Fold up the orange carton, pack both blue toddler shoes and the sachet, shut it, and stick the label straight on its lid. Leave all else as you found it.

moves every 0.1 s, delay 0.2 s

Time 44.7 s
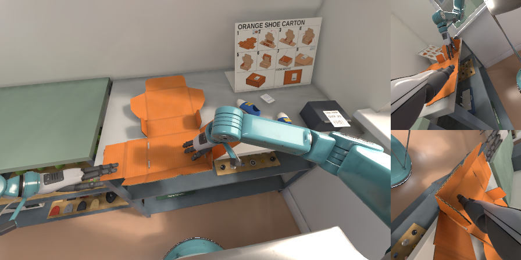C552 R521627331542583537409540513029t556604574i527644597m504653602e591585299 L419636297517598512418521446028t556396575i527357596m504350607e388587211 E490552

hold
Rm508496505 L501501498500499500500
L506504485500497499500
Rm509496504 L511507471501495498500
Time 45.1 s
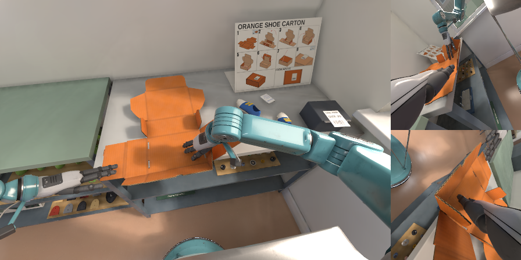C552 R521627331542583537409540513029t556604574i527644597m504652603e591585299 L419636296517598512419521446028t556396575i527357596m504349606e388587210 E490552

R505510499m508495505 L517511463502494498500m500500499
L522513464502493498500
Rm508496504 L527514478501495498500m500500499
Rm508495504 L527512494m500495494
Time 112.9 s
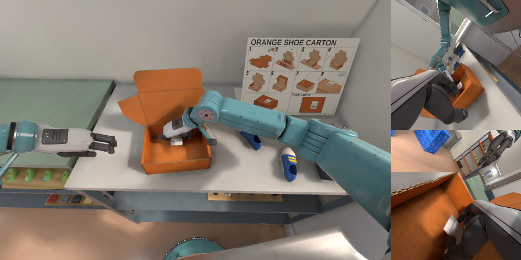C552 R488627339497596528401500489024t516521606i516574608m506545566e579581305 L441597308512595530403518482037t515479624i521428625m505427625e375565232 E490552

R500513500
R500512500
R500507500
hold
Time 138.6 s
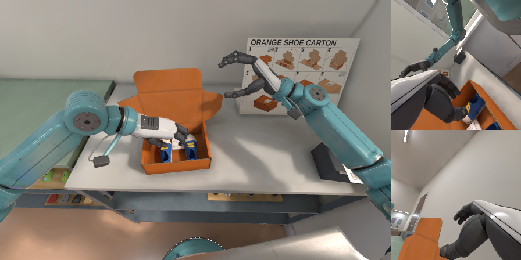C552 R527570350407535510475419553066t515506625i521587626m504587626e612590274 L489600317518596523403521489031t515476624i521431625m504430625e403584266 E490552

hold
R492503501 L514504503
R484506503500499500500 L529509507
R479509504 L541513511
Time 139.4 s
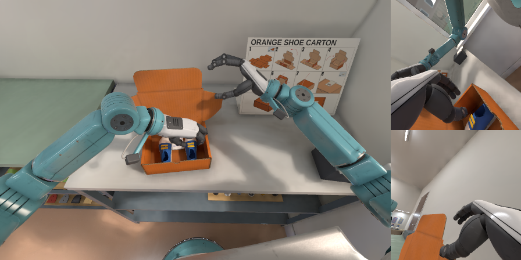C552 R519572352407535510475419553066t515506625i521587626m504587626e607593278 L504605321518596523403521489031t515476624i521431625m504430625e415587273 E490552

R486505501500500500500 L503515501
R492503500 L499512500500500501500
R497501500500499500500 L498509500500500502500
R498500501502496497500 L497509500499500503500
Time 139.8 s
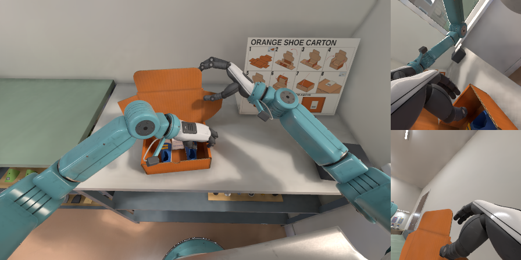C552 R511575353407535510475419553066t515506625i521587626m504587626e602595280 L510612323518596523403521489031t515476624i521431625m504430625e421590273 E490552

R497500501505492495500 L497512500499500503500
R496499502508488493500 L497512500499500503500
R495499501510487492500
R494499501512488492500e493487520 Li501502501
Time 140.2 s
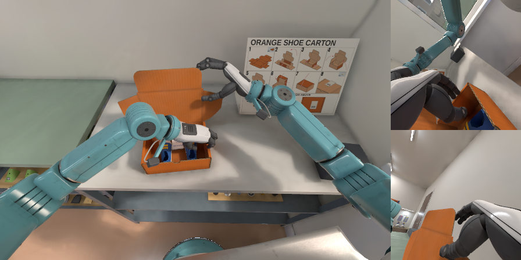C552 R510575353408538507471419550066t515506625i521587626m504587626e600594283 L510614323517596523403520490032t515476624i520429625m504430625e421590274 E490552

R495500500514489493500
R498500498516492497500 Li501503501
R500501496517495501500
R501501495518498503500t499501500 Li502503500
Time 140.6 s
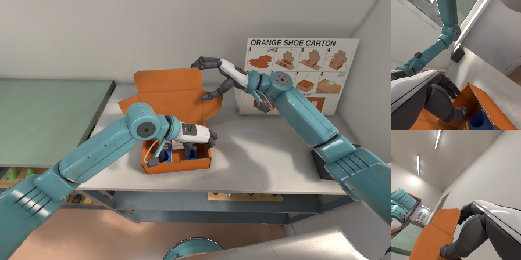C552 R508576352412547498454416531066t515506625i521587626m504587626e597590291 L510614323517596523403520490032t515476624i520429625m504430625e421590274 E490552

R501502495518499504500
R501502495518497502500t497503500i500499500m500499500 Li502503500
R500502496518494499500t497507500i500496500m500497500 Li501504500
R499503497518493496500
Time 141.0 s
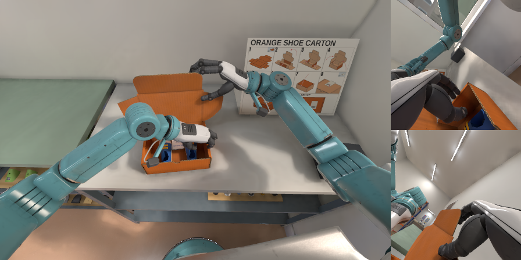C552 R508576350411546505455411503066t519506625i521588626m504587626e593593290 L510614323518596523403521490032t515476624i521429625m504430625e421590274 E490552

R498503497517492493500m500499500
R496503498516492490500t493503500 Li501504500
R496503498514492489500t493501500i502497500m500501500 Li501504500
R497503500509495492500t492500500i502498501e502488511
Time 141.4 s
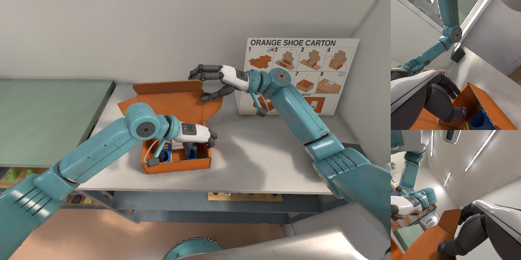C552 R508577348413548508451415478062t523509625i519587625m504585626e591592292 L510614324518596523403521489032t515476624i521429625m504430625e420590274 E490552

R498502501t492499500m500501500
Rt492498500i502500501 Li501505500
Ri502500500m500501500
hold
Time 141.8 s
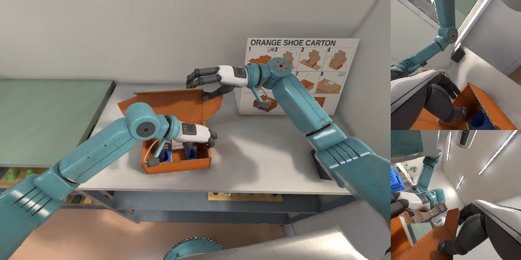C552 R507577347417555509446424465060t523510625i519586626m504585626e592587296 L510613324518596523403521489032t515476624i521429625m504430625e420590274 E490552

R498502502503498495500t492497500
R496503501507495490500
R495504501510494485500
R495505501511495483500
R495505501512496482500
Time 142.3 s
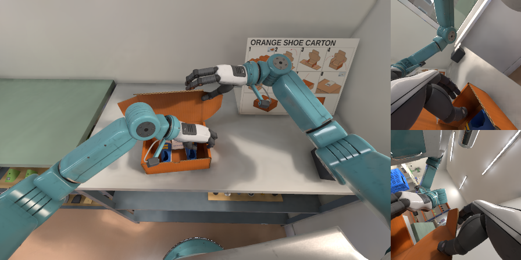C552 R507577347419558508444427462061t523510625i519586625m504586626e592585298 L510613324518596523403521489031t515476624i521430626m504430625e420590274 E490552

R496506500512497482500 Li501505499
R497506499511498482500
R498506499511499482500 Li501505499
R498506499511500483500
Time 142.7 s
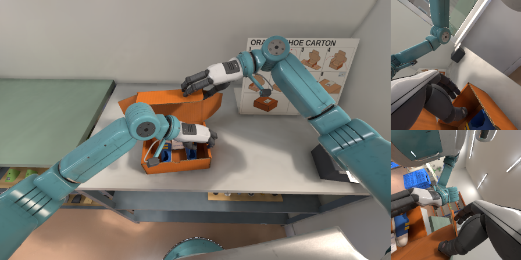C552 R506579347435575514431451447061t521510625i520587625m504586626e592578303 L510613324518596523403521489031t515476624i521430626m504430625e421590274 E490552

R497506499511501483500i501499500
R500504499506501490500 Li501506500
R505499498497500502500
R509496498490500511500
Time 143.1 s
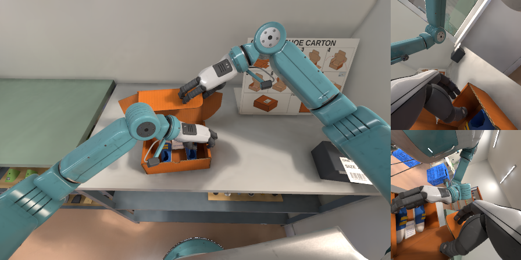C552 R506582346455585527422477442061t518511625i520587625m504586626e592572306 L510614324518596523403521489031t515476624i521430625m504430625e421590274 E490552

R510494498487501514500 Li500506500
R509494499487502515500t500499499m500501500e509510490
R509494499487504515500i501498500
R510495501487506514500 L497513500
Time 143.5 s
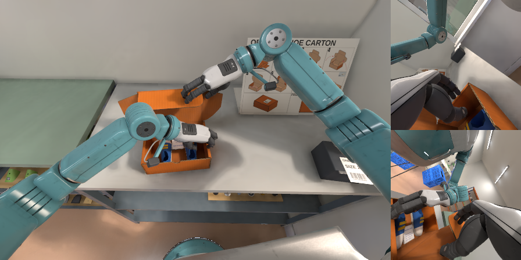C552 R508580345450584521423468444065t515508625i520588625m504586626e594575304 L510613323518596523403521489031t515476624i521430625m504430625e421590274 E490552

R511495503487507514500 Li501505499
R512495505487509513500i500498500
R513495506487511511500
R512496506488512510500i500499500
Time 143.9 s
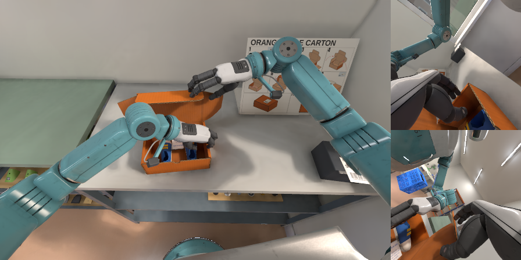C552 R512577344433573509430441460066t515507624i521587625m504587626e598579299 L510613323518596523403521490031t515476624i521431626m504430625e421590274 E490552

R512497506489513509500i500501500
R511497506489512507500i500501500
R509497506490511505500
R506498504493509504500 Li501504499
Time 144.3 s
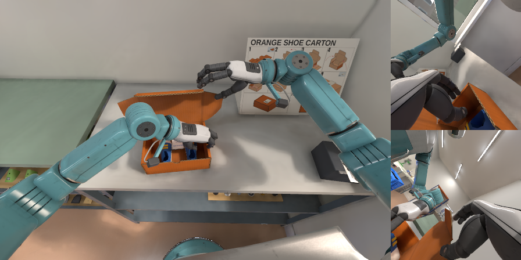C552 R516575346424564510435426483065t515507624i521586625m504587626e603584292 L510613323518596523403521490031t515476624i521431625m504430625e421590274 E490552

hold
R501501501 Li501504500
hold
hold
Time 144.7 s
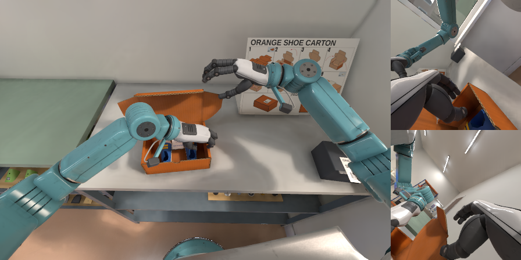C552 R519574347422561513438421499065t515507624i521587625m504587626e607585287 L510614323518596523403521489031t515476624i521430625m504430625e421590274 E490552

hold
hold
R499501502
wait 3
R515508506499498502500t500507500i500494500m500494500
R531517511497495504500t500512500i500488500m500489500
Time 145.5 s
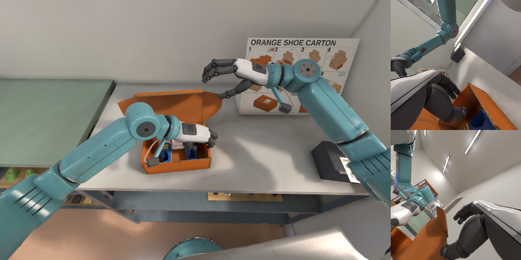C552 R519574347422561513438421498065t515507624i521587625m504587626e606585288 L510613323518596523403521489031t515476624i521430625m504430625e421590274 E490552

R541526514496493505500t500513500i500488500m500488500
R540532517496493506500t500511500i500488500m500488500e492500507
R527541518496493506500t500501500i500499500m500499499
R511549518496493506500t500506499i500496499m500498499
